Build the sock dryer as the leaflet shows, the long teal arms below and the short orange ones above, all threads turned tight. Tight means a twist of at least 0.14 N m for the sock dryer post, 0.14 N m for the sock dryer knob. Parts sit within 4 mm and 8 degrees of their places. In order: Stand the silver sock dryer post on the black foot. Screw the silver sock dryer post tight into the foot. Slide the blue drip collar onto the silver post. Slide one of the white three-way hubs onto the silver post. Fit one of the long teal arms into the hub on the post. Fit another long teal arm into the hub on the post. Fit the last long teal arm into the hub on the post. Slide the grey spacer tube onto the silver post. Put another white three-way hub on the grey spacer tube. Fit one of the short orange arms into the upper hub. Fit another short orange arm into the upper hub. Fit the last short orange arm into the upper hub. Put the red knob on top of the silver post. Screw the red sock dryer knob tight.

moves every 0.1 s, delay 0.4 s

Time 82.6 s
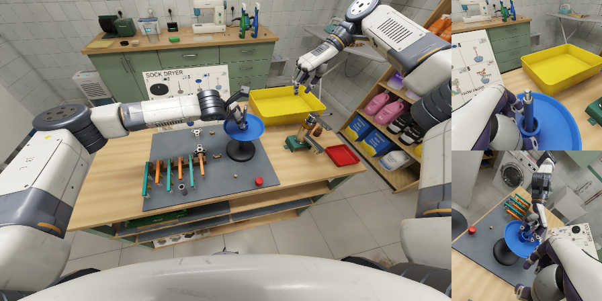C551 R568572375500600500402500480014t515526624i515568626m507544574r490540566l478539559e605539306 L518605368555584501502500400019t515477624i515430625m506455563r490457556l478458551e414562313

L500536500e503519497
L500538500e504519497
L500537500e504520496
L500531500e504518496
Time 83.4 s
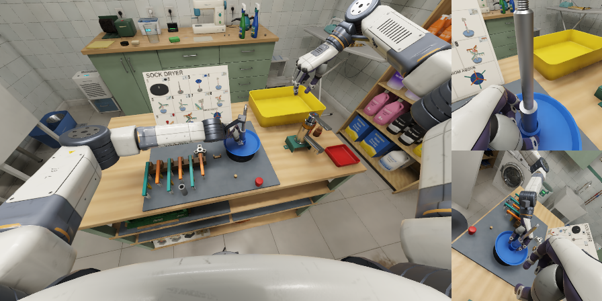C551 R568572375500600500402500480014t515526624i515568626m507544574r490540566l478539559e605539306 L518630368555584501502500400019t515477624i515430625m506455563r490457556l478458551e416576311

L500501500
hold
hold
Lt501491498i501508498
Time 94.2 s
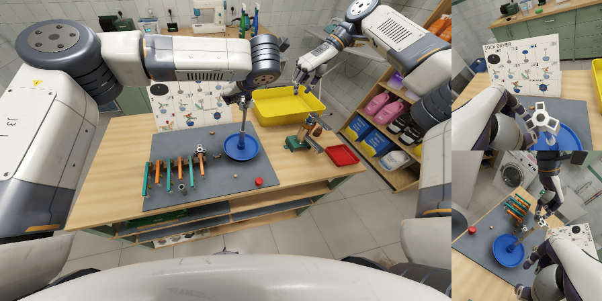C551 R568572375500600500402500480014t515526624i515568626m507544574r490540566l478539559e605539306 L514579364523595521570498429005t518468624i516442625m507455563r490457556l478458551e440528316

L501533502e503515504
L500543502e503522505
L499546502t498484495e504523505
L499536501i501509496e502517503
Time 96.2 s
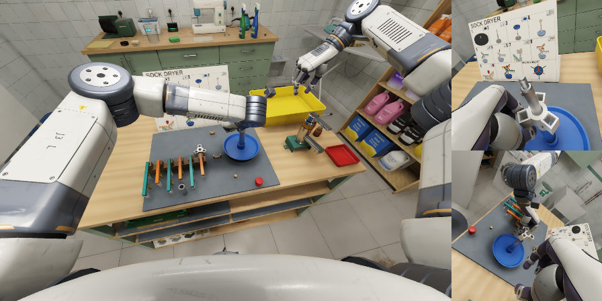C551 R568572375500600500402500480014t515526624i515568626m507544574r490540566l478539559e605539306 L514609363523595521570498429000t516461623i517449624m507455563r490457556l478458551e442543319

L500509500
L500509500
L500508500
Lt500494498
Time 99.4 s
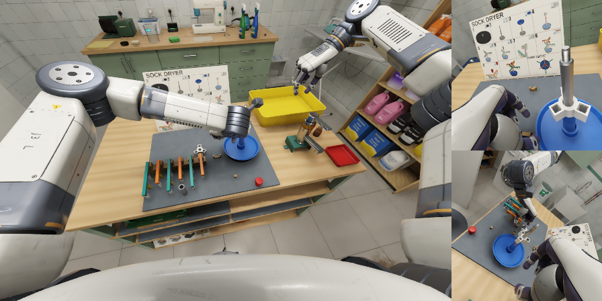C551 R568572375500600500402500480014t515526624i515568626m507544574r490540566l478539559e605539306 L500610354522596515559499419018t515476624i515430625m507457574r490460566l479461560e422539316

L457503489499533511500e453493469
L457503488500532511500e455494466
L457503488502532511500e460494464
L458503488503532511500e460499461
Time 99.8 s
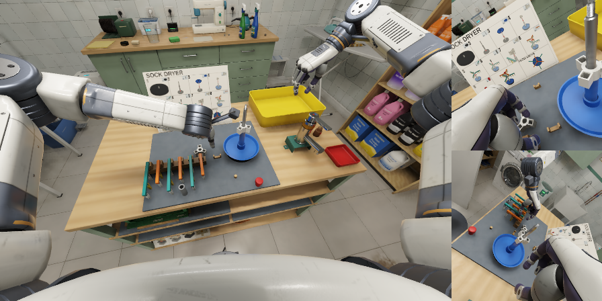C551 R568572375500600500402500480014t515526624i515568626m507544574r490540566l478539559e605539306 L481611349511599501518499402018t515476624i515430625m507457574r490460566l479461560e401534306

L458503487504532510500e459509457
L457503487505532509500e460518453
L456503487506532509500e462524449
L456504487507531509500e467523447
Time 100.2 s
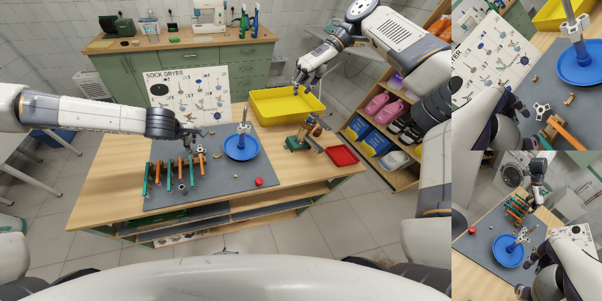C551 R568572375500600500402500480014t515526624i515568626m507544574r490540566l478539559e605539306 L463612345496600501472500404018t515476624i515430625m507457574r490460566l479461560e383532291

L459504488507530507500
L462503489507528506500
L465502490508526505500
L466505490508525504500
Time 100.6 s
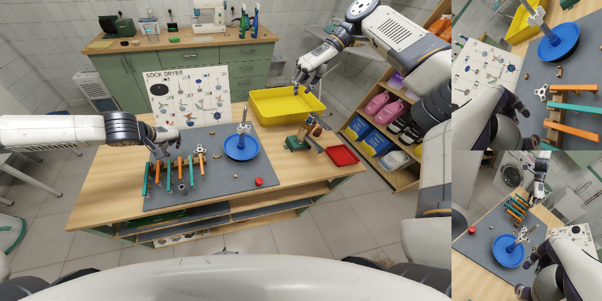C551 R568572375500600500402500480014t515526624i515568626m507544574r490540566l478539559e605539306 L445613340486598513433500426018t515476624i515430625m507457574r490460566l479461560e367541271

L465508490508525503500e490521463
L470513492507521503500
L482521495504513502500
L494521499501506501500
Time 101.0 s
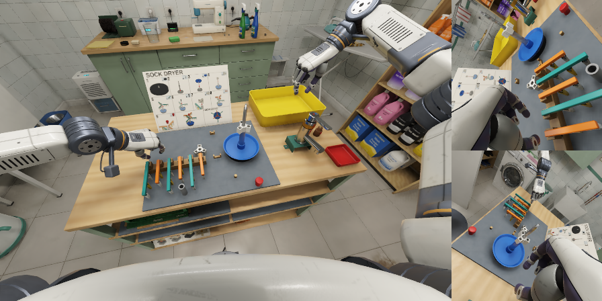C551 R568571375500600500402500480014t515526624i515568626m507544574r490540566l478539559e605538306 L430613336487595530410501456018t515476624i515430625m507457574r490460566l479461560e360546253

L499513500
hold
hold
hold
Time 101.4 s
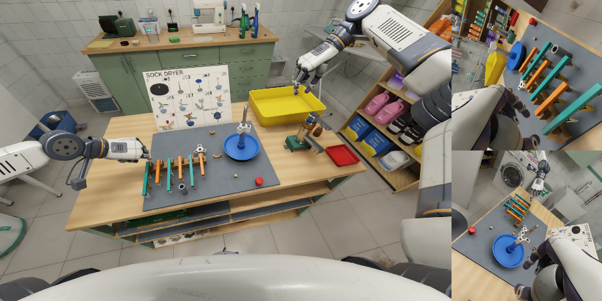C551 R568571375500600500402500480014t515526624i515568626m507544574r490540566l478539559e605539306 L420620334492592540402501479018t515476624i515430625m507457574r490460566l479461560e359551246

L500508500t500498500i500502500
L500517501t500493499i500506499m500500499r500500499l500500499
L500522500t500498500i500502500m499500500r499500500l500500499
L500519500t500493499i500507499m500500499r500500499
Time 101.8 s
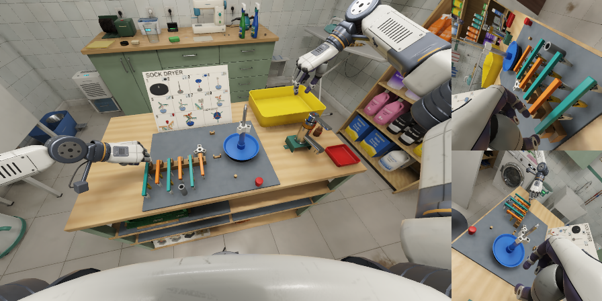C551 R568571375500600500402500480014t515526624i515568626m507544574r490540566l478539559e605539306 L420622333492592539402500480018t515476624i515430625m507457574r490460566l479461560e359551246

L500512500t500499500i500502500m500499501r500500501
Lt500502500i500499500l500500501
hold
hold
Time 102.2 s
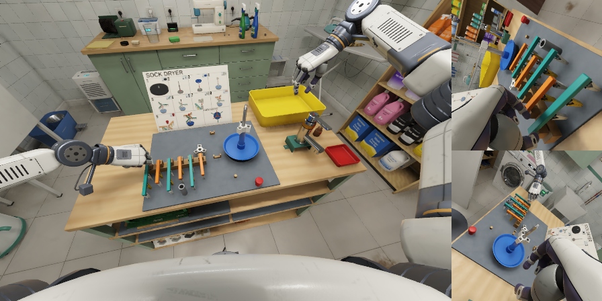C551 R568571375500600500402500480014t515526624i515568626m507544574r490540566l478539559e605539306 L420628333492592539402500480012t515473624i515433625m506457573r490460565l479461559e360552249

hold
Lt500496500i500504500
hold
hold
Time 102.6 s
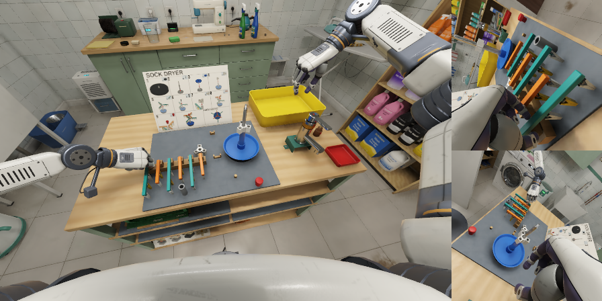C551 R568571375500600500402500480014t515526624i515568626m507544574r490540566l478539559e605539306 L420630334492592539402500480014t515474624i516433625m507456574r490460566l478461560e360552250

Lt500497500i500504500
Lt500497500i500504500
Li500504500
Lt499497500i500504500
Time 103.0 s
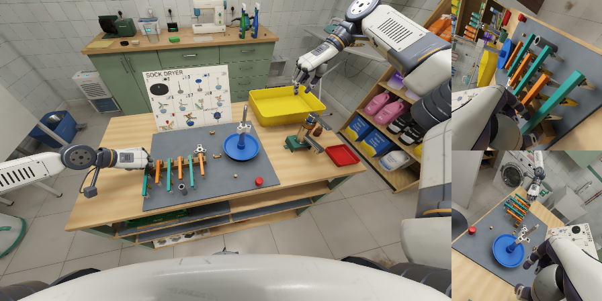C551 R568571375500600500402500480014t515526624i515568626m507544574r490540566l478539559e605539306 L420630334492592539402500480009t515470624i516437625m507456574r490460566l478461560e360552250

Lt499497500i500504500
Lt500497500i500499500
Lt501500500i500502499
Lt501489496i502513495m500501499r500500498l501500498
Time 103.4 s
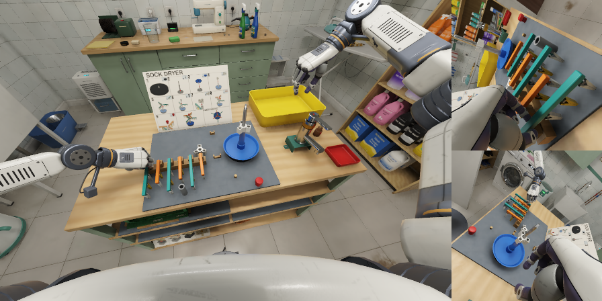C551 R568571375500600500402500480014t515526624i515568626m507544574r490540566l478539559e605539306 L420630334492592539402500480004t515467624i516441625m507456574r490460566l478461560e360552250

Lt503478491i505525489m500500497r500500497
Lt503470486i506530484l501500497
Lm500500497r500500497l501500497
L500495499i506529485m500500497r500500497
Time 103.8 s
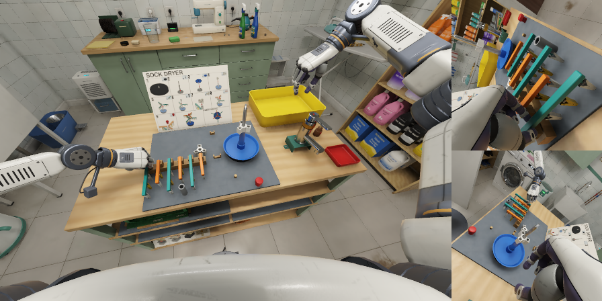C551 R568571375500600500402500480014t515526624i515568626m507544574r490540566l478539559e605539306 L420630334492592539402500480001t515466624i516442625m507456574r490460566l479461559e360552250

L500486499m500500497r500500497l500500498
L500474499t504472487m500500497r500500497l500500498
L500463499
L510457500500498500500m500500497r500499497l500499498
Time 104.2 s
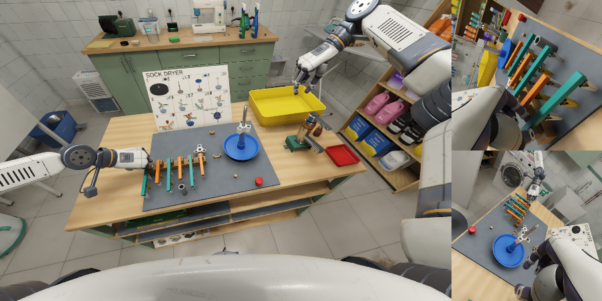C551 R568571375500600500402500480014t515526624i515568626m507544574r490540566l478539559e605539306 L420630333492592539402500480000t515464623i516443625m507456570r490460562l479461556e360552249

L529457501500493500500
L545465502500489500500
L554476503499486500500m500500497r499499499l500499498
L558485504499485499500e513489550
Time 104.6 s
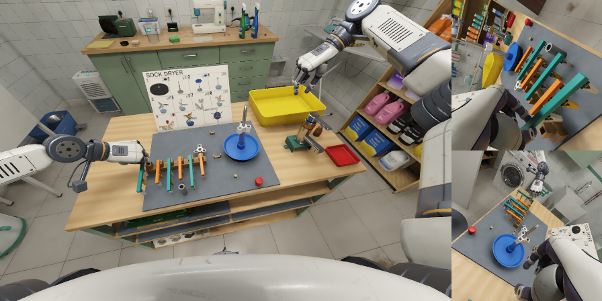C551 R568571375500600500402500480014t515526624i515568626m507544574r490540566l478539559e605539306 L421616333492592539402501479000t515464623i516443625m507456567r491460559l479460554e359551245

L563487504499483499500e522493563
L569487504499482499500m500499499r500499499l500499499
L572486504500481499500
L573485505500481499500
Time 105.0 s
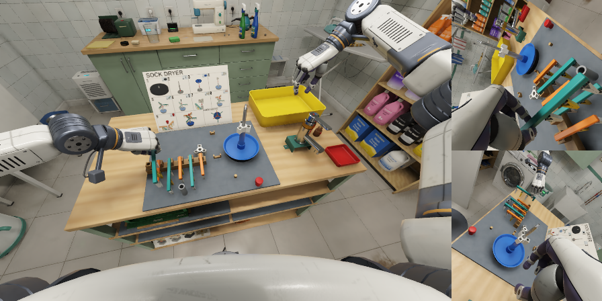C551 R568572375500600500402500480014t515526624i515568626m507544574r490540566l478539559e605539306 L441605334485592537407500462000t515464623i516443625m507456564r490459557l478459551e362546259

L572485504500481499500e571485574
L572485504500481499500e581483565
L571485504500482499500e587486553
L571486504500482499500e589488541
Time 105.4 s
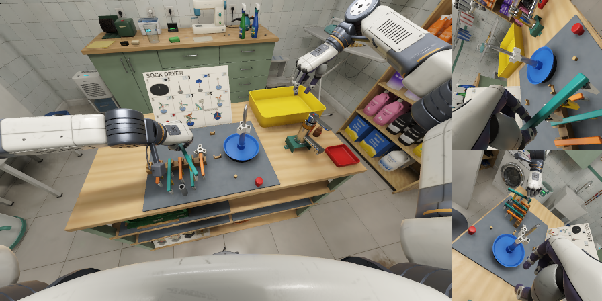C551 R568572375500600500402500480014t515526624i515568626m507544574r490540566l478539559e605539306 L469600335477592531420500440000t515464623i516443625m507455563r490458556l478458551e380543290

L570487510499482499500e588490529
L568489518500482500500e586492518
L562491532500482500500
L555495544500483499500e568513505
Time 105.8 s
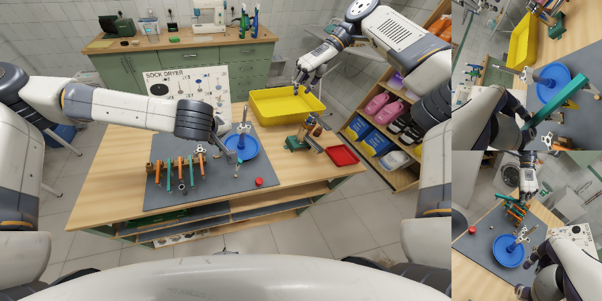C551 R568572375500600500402500480014t515526624i515568626m507544574r490540566l478539559e605539306 L498594337471593523439501421000t515464623i516443625m507455563r490458556l478458551e414537313

L543500552500485499500e557521501
L531506552500488499500
L509513539501493499500
L492516522501497499500e497515502
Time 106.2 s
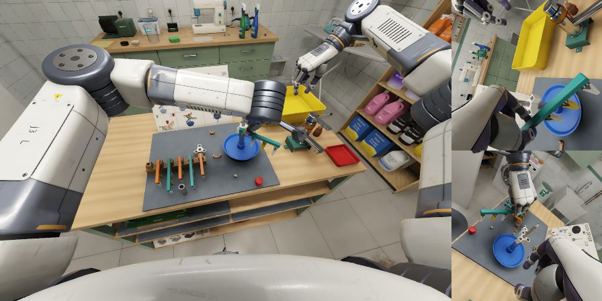C551 R568572375500600500402500480014t515526624i515568626m507544574r490540566l478539559e605539306 L524590348466593514461500408000t515464623i516443625m507455563r490458556l478458551e446537318

L487512509e488512503
Le494508502
hold
L501501500501500500500
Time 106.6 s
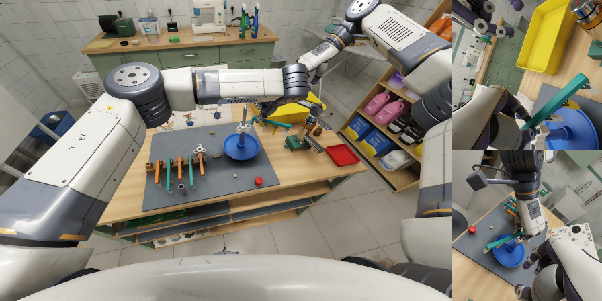C551 R568571375500600500402500480014t515526624i515568626m507544574r490540566l478539559e604538306 L530594363465593509473499404000t515464623i516443625m507455563r490458556l478458551e458544318

hold
hold
L499500500501500499500
L499502500502500498500
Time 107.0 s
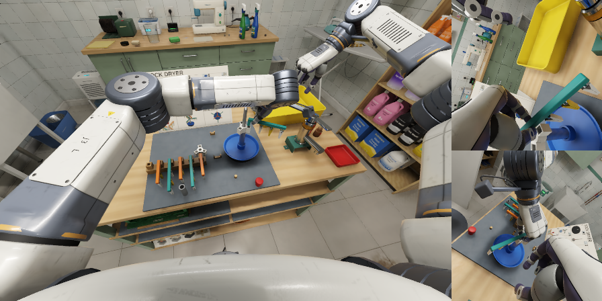C551 R568572375500600500402500480014t515526624i515568626m507544574r490540566l478539559e605539306 L529596364466593510473500404000t515464623i516443625m507455563r490458556l478458551e457546318

L500504500503501497500
L500504500503500496500
L499504500503500496500
L499505501
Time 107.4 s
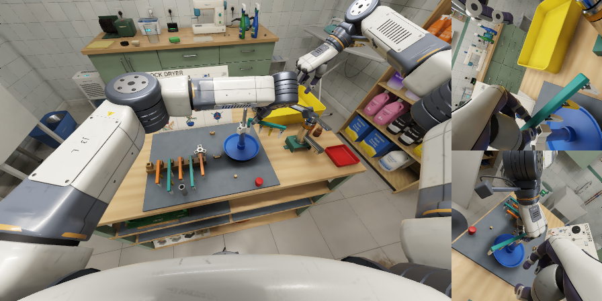C551 R568572375500600500402500480014t515526624i515568626m507544574r490540566l478539559e605539306 L529596364467594511473502404000t515464623i516443625m507455563r490458556l478458551e456547318

L500505500
L501505500
L501506500e499509500
L500506500e500513501
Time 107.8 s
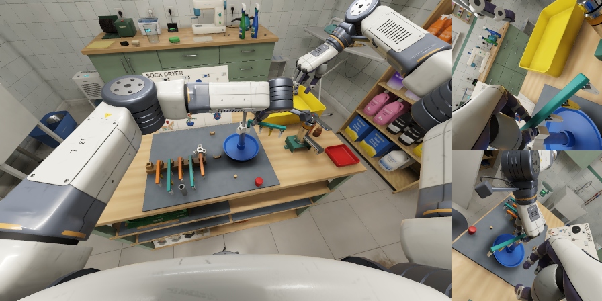C551 R568572375500600500402500480014t515526624i515568626m507544574r490540566l478539559e605539306 L529598365471595515473507404000t515464623i516443625m507455563r490458556l478458551e453548319

L499505500e499512500
L499505500
L500506500
L500505500
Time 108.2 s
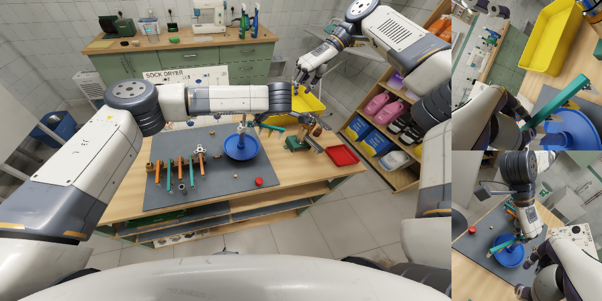C551 R568571375500600500402500480014t515526624i515568626m507544574r490540566l478539559e605539306 L529600365471595515473507404000t515464623i516443625m507455563r490458556l478458551e453551319

L500505500
L500506500
L500505500
Lt505472487r500499500
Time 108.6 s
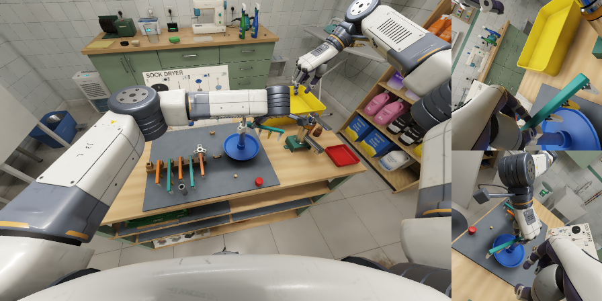C551 R568572375500600500402500480014t515526624i515568626m507544574r490540566l478539559e605539306 L529602365471595515473507404000t515464623i516443625m507455563r490458556l478458551e453554319

hold
hold
Lt504479491i504522490
Lt501493498i501508498
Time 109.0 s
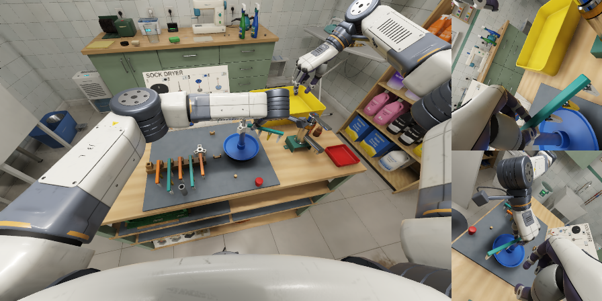C551 R568572375500600500402500480014t515526624i515568626m507544574r490540566l478539559e605539306 L529603365471595515473507404000t515464623i516443625m507455563r490458556l478458551e453555319

Lt500501500i500499500
Lt500503500i499497500
Lt500505500i499496499
Lt500509500i499492499m500502503r500502503l500502504
Lt500507501i499492500m500501503r500503504l500501503
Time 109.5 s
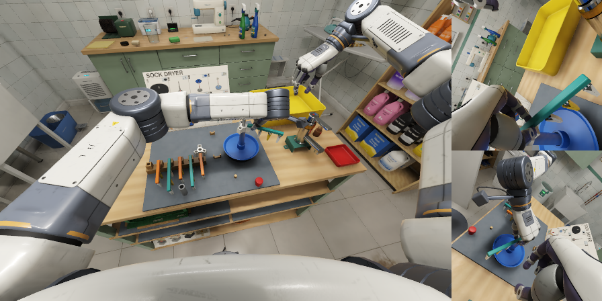C551 R568572375500600500402500480014t515526624i515568626m507544574r490540566l478539559e605539306 L529603365471595515473507404001t515465623i516442626m507455563r490457556l478458551e453555319

Li500495501m500501507r500502506l501502506
Lm500500504l501501502
Ll500500502
Lm499501504r500500502l500500502
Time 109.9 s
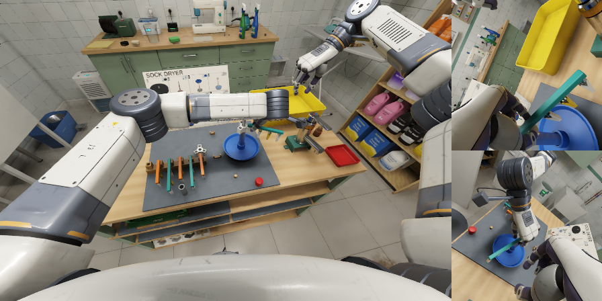C551 R568572375500600500402500480014t515526624i515568626m507544574r490540566l478539559e605539306 L529604365471595515473507404012t515473624i515434625m507456565r490459559l478460553e453555319

Lr500500502
L501498500r500500502
L504490499m500499502r500500502l500500502
L508481497
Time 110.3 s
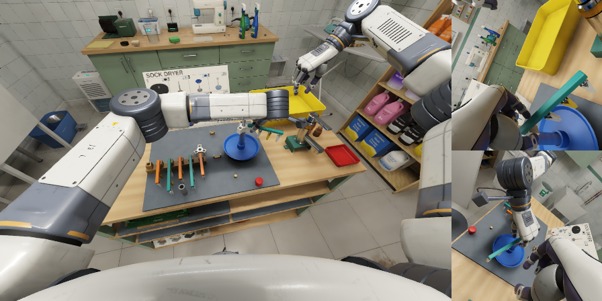C551 R568572375500600500402500480014t515526624i515568626m507544574r490540566l478539559e605539306 L529604365471595515473507404014t515474624i515432626m507457570r490460563l478460556e453555319

L511468492500501500500
R499500499 L509460484500503499500m500500501
R488500496502500500500 L489461471499507498500m500500501e477480502
R475500491504500501500 L465471461498511497500l501501500e448483502
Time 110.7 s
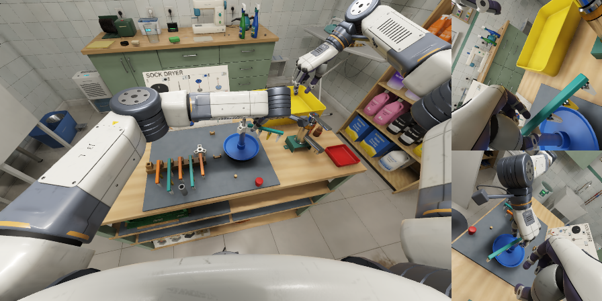C551 R568572375500600500402500480014t515526624i515568626m507544574r490540566l478539559e605539306 L530600364471595515473507404014t515474624i515432626m506457573r490460565l478460559e455553319

R456499485506500501500 L446477459498513497500e428490499
R442499481508500502500 L439482463497514497500
R435500478510500502500 L435485473496515497500
R433504477510500502500e502499498 L431491483495517497500
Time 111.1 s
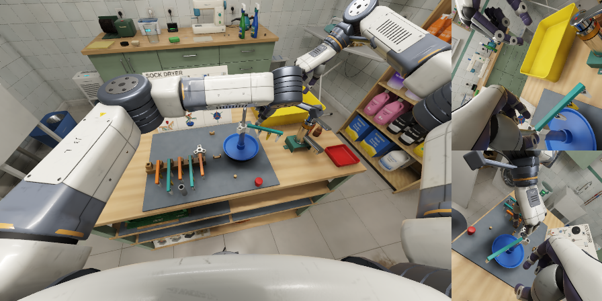C551 R563572373499600502402500480014t515526624i515568626m507544574r490540566l478539559e606539305 L526586354475595517464507407014t515474624i515432626m506457574r490460566l478461559e445546319

R432507477510500503500e496498503 L428496495495517497500
R430512477510500503500e491498507 L426499502495517497500
R432519477509500503500e487500510 L425501506495517497500
R434525477509500502500e482500513 L427501507495517497500
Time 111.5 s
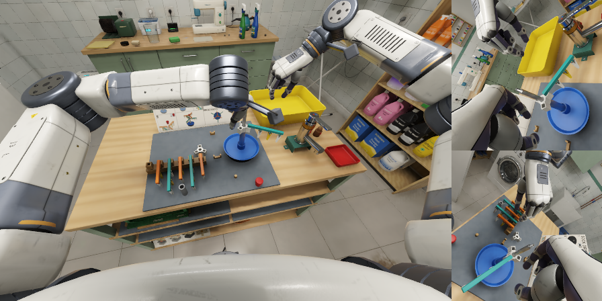C551 R539572366498599515402501480014t515526624i515568626m507544574r490540566l478539559e609539303 L501579342483597518445506417014t515474624i515432626m506457574r490460566l479461559e413547314

R438531479509500502500e478501515 L428501506495517497500
R441536480509500503500 L429500507495517498500
R443541481509500503500 L428499507495517498500
R444544481509500502500 L429500507495517498500
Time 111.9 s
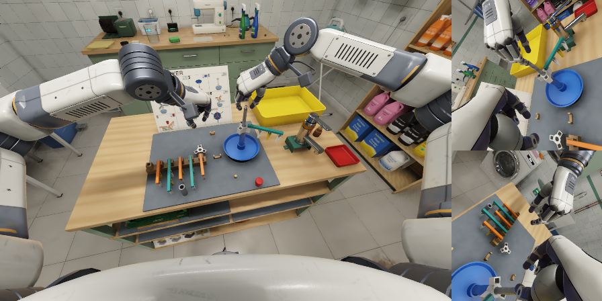C551 R511579357495596528402501480014t515526624i515568626m507544574r490540566l478539559e604539307 L472579344491599515427504432014t515474624i515432626m506457574r490460566l479461559e383552294

R445545482508500502500e457508520 L429501507495517499500
R445546482508500502500e454512519 L429501507495517500500
R449547483508500502500 L431500507495517500500
R455545486507500502500 L437500506495516500500
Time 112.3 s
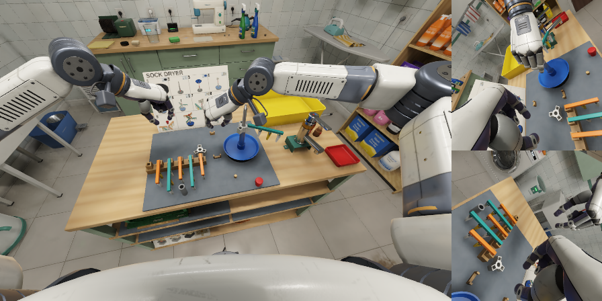C551 R488595350493592539402501481014t515526624i515568626m507544574r490540566l478539559e592540314 L443579346498600509413503451014t515474624i515432626m506457574r490460566l479461559e369555275

R471541491505500501500 L450500505496513500500e502497504
R487534497 L465501503497509501500
R498520500 L483500502499505501500
R500507500
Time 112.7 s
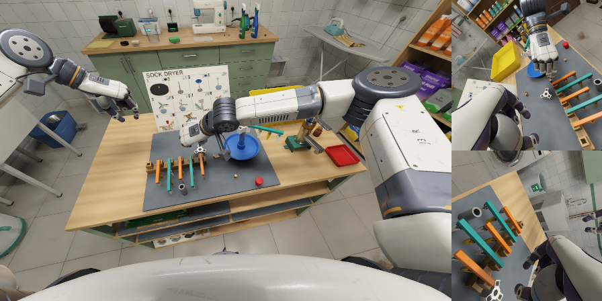C551 R467613343491587548402501480014t515526624i515568626m507544574r490540566l478539559e574549321 L415579349501600503404501472014t515474624i515432626m506457574r490460566l479461559e367556271

R500501500 L500500500
hold
hold
hold
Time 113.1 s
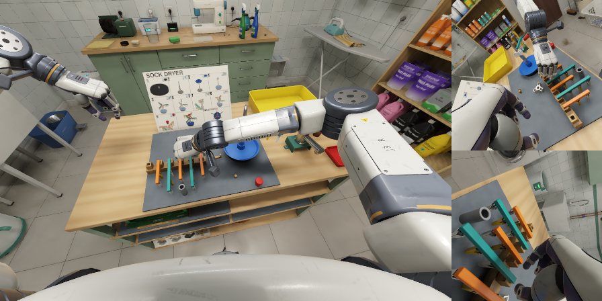C551 R463622342491586550402501480014t515526624i515568626m507544574r490540566l478539559e570556322 L405579350501600501402501480014t515474624i515432626m506457574r490460566l479461559e367555272

R500509501
R500518502 L501499500
R500522501
R500519501
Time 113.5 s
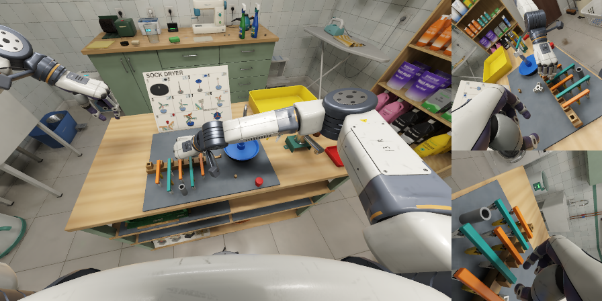C551 R463622342491586550402501480014t515526624i515568626m507544574r490540566l478539559e570557322 L405579350500600501402501480014t515474624i515432626m506457574r490460566l479461559e367555272

R500513500
hold
hold
hold
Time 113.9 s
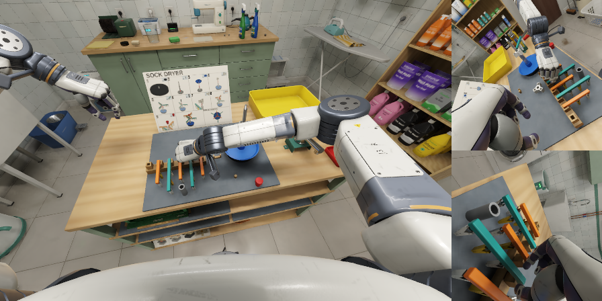C551 R463630342491586550402501480014t515526624i515568626m507544574r490540566l478539559e569562321 L405579350500600501402500480014t515474624i515432626m506457574r490460566l479461559e367555272

Rt500505500i500494500
hold
Rt500505500i500494500
Rt500504500i500493500
Rt500504500i500494500
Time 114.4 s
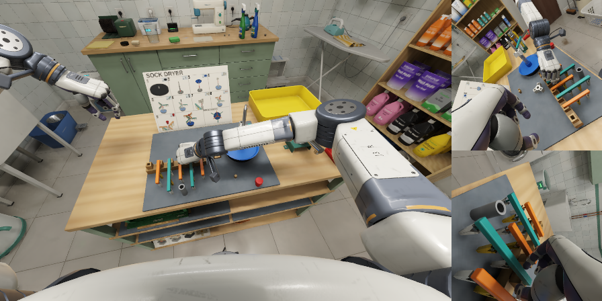C551 R463631342491586550402501480014t515526624i515567626m507544574r490540566l478539559e569563321 L405579350500600501402500480014t515474624i515432626m506457574r490460566l479461559e367555272

Rt500504500i501493500
Rt500504500i500498499
Rt500501500i501495499
Rt501513496i503484494m500500499r500500499l501500499
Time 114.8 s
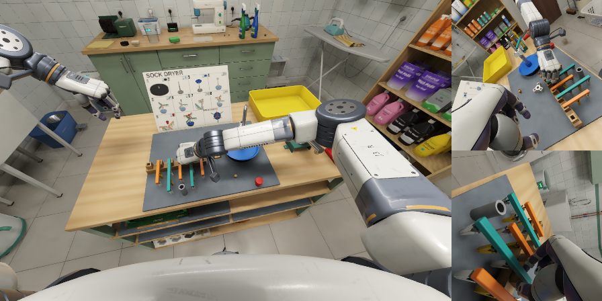C551 R463631342491586550402501480004t515532624i515560626m507544574r490540566l478539559e569563321 L405579350500600501402500480014t515474624i515432626m506457574r490460566l479461559e367555272

Rt503524490i505472488m500500497r500500497l501500497
Rt504531485i507466481
Rm500500497r500500497
R501495500t504530486i507465482m500500497r500500497l500500498
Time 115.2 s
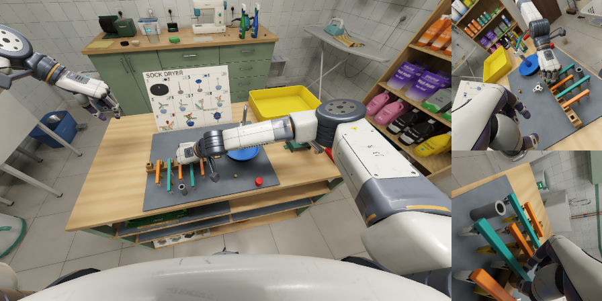C551 R463631342491586550402501480002t515534625i516558627m507544574r490540566l478539559e569563321 L405579350500600501402500480014t515474624i515432626m506457574r490460566l479461559e367555272

R501486500m500500497l501500498
R501472499i507466482m500500497r500500497l501501498
R501460499m500500497r500500497l500501498
R510452503500505500500e511467500
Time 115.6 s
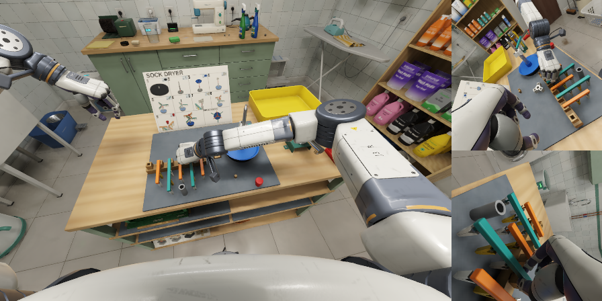C551 R463631342491586550402501480000t515536624i516557626m507544570r490540563l479539556e569563321 L405579350500600501402501480014t515474624i515432626m506457574r490460566l479461559e367555272

R526451510499515500500m500500497r500501497l500500498e521469496
R543455517499525500500e532476492
R554464521498532500500m500500497l500501498e536482489
R558469524498535501500e534485488
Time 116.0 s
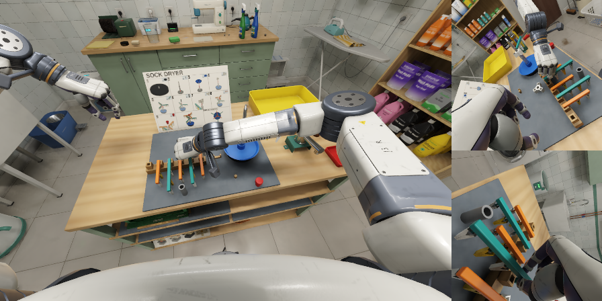C551 R464618342491586550402501481000t515536624i516556626m507544567r490540559l479540554e572553322 L405579350500600501402501480014t515474624i515432626m506457574r490460566l479461559e367555272

R560471525498536501500m500501499r499501499e532485487
R560473525499536500500e528484487
R558476523499535500500e522486488
R547487520499528500500t505531485r500502499
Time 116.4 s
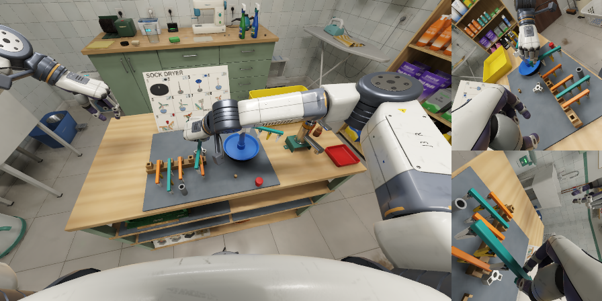C551 R482600349508587549401500517000t515536624i516556626m507544564r491541557l479541551e585544317 L405578350500600501402501480014t515474624i515432626m506457574r490460566l479461559e367555273

R528508512499517500500
R511519506
R503513502500502499500
hold
